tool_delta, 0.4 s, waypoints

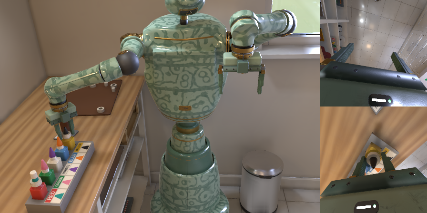R -431 754 1157, 1 100 0, 78 0 62, 44. L 226 506 982, 0 100 0, 99 0 -12, 110. Base. Camera 1746, -3 49 87, 100 6 0

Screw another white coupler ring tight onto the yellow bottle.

R500499500500500473500 L500500500500500500500 B500500500
